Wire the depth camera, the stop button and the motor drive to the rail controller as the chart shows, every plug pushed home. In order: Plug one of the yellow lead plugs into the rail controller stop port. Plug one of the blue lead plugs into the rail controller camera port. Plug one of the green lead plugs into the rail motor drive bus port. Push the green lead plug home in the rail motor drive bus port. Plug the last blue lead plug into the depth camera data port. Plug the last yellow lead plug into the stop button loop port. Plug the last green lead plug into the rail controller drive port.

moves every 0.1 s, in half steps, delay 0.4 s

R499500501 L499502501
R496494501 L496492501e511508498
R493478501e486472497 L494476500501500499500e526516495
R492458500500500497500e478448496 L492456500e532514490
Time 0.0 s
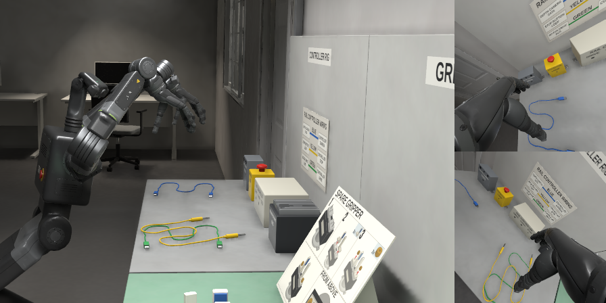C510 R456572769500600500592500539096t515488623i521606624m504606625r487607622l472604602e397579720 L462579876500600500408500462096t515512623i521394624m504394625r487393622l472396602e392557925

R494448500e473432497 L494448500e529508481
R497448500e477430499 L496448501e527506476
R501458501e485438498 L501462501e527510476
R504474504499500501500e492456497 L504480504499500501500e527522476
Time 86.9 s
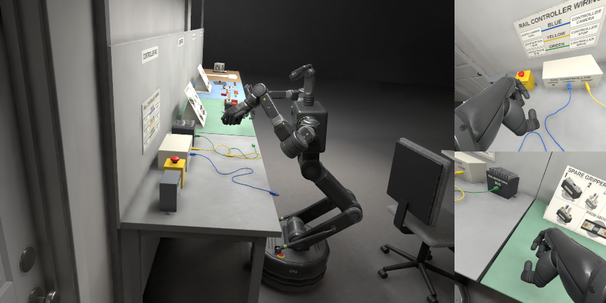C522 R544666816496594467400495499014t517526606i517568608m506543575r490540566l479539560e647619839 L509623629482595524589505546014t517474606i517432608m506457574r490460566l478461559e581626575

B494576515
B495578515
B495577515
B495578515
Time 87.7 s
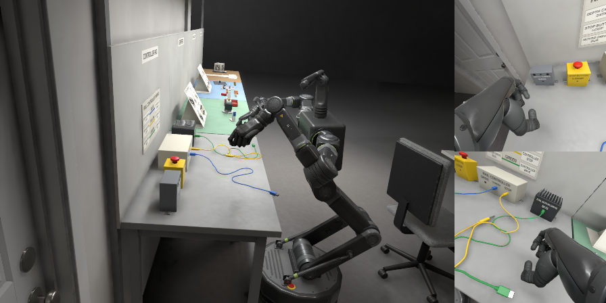C522 R536666744498594467401495490014t517526606i517568608m506543575r490540566l479539560e636619776 L517623555480595522584505553014t517474606i517432608m506457574r490460566l478461559e593626508

B495573514
B495570514
B495569514
B495568513
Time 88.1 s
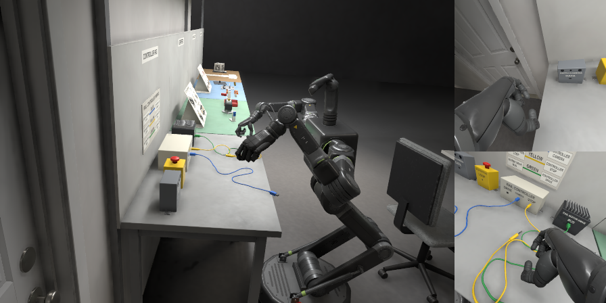C522 R534666709500594467401495486014t517526606i517568608m506543575r490540566l479539560e633619745 L524623519479595521582505557014t517474606i517432608m506457574r490460566l478461559e601626475

B495567513
B496564512
B496561512
B496558511
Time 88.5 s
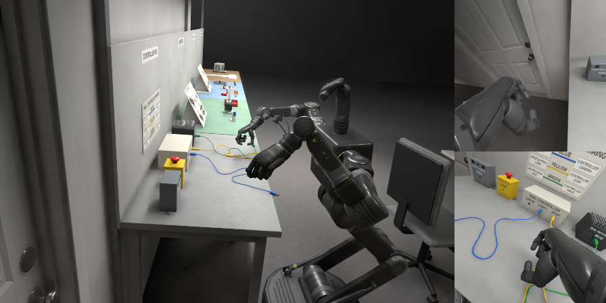C522 R534666676501594467402495482014t517526606i517568608m506543575r490540566l479539560e631619716 L531623486478595521580505560014t517474606i517432608m506457574r490460566l478461559e610626445

B496556511
B497554510
B497551510
B497548510
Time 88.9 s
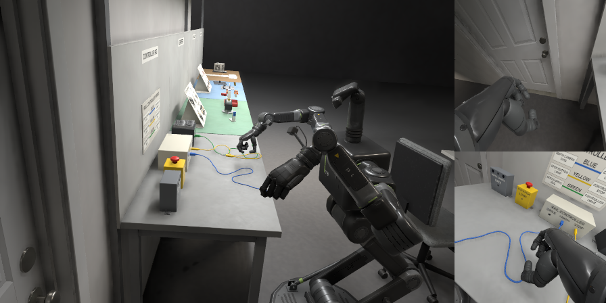C522 R534665646502594467403495478014t517526606i517568608m506543575r490540566l479539560e630619691 L538623455477595520578505563014t517474606i517432608m506457574r490460566l478461559e619626419

B497543509
B497540508
B497537507
B498534506
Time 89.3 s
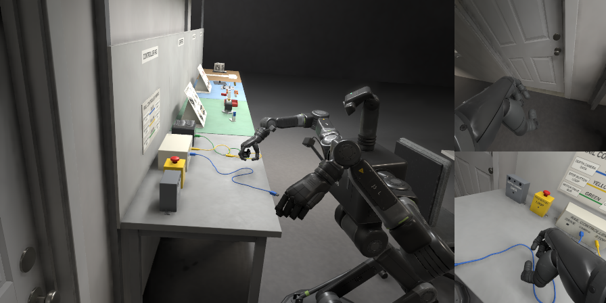C522 R536666621503594467403495475014t517526606i517568608m506543575r490540566l479539560e630619669 L546623431477595519576505565014t517474606i517432608m506457574r490460566l478461559e627626397

B498530506
B498527505
B499523505
B499520504
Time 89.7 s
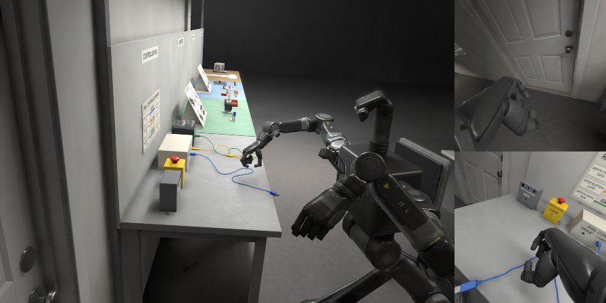C522 R538665603504594467404495473014t517526606i517568608m506543575r490540566l479539560e631619654 L552623413476595519574505567014t517474606i517432608m506457574r490460566l478461559e633626382

B499516503
B499512502
B500507501
B500504501
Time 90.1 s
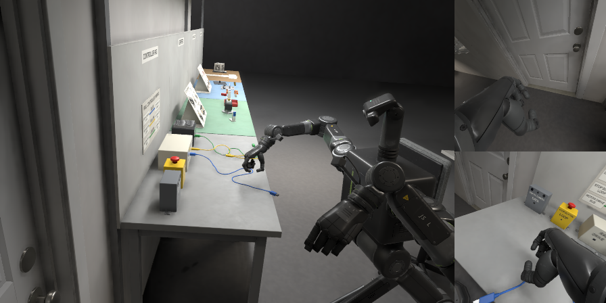C522 R539665591504594467404495472014t517526606i517568608m506543575r490540566l479539560e631619644 L556623401476595518573505568014t517474606i517432608m506457574r490460566l478461559e637626372

hold
hold
hold
hold
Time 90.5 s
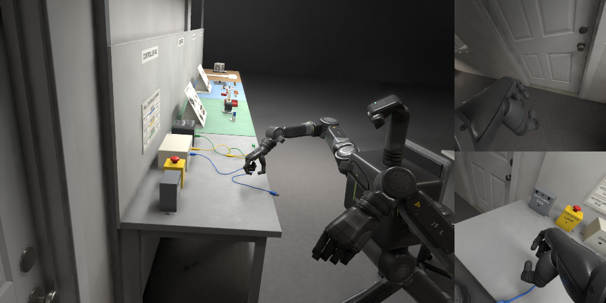C522 R540665586505594467404495471014t517526606i517568608m506543575r490540566l479539560e631619640 L557623396476595518573505568014t517474606i517432608m506457574r490460566l478461559e639626368

hold
R501502501500496500500
R506502505500490500500
R512504511500484500500
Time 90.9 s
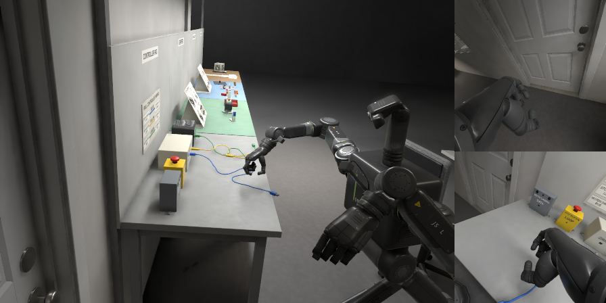C522 R539666586505594467404495471014t517526606i517568608m506543575r490540566l479539560e631619640 L557623396476595518573505568014t517474606i517432608m506457574r490460566l478461559e639626368

R516504515499476499500
R521506519499468499500
R525510523499462499500
R528514526499458499500
R531520526499456499500
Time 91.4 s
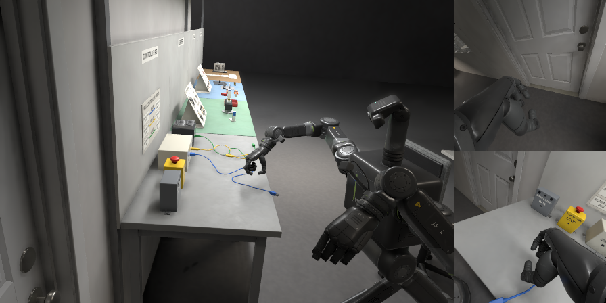C522 R541666587507594468407495464014t517526606i517568608m506543575r490540566l479539560e632620640 L557623396476595518573505568014t517474606i517432608m506457574r490460566l478461559e639626368

R528528526499456499500
R528534526499458499500
R524534522499464499500
R521530516499470499500
